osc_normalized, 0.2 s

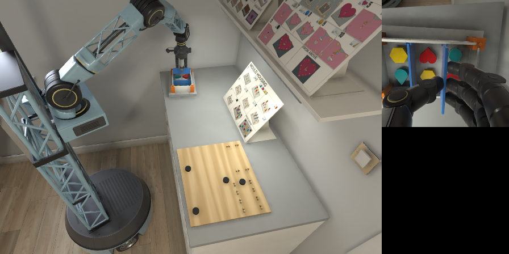R 816 225 125, 4 8 -100, 52 85 9, 0, tips 0 -14 175, 30 9 178, 0 9 177, -30 9 178. Camera 50 -967 966, 41 57 -71, 82 -57 1

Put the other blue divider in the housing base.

[0.004, 0.000, -0.027, 0.019, -0.008, 0.014, 1.00, 0.000, 0.000, 0.000, 0.000, 0.000, 0.000, 0.000, 0.000, 0.000, 0.000, 0.000, 0.000]
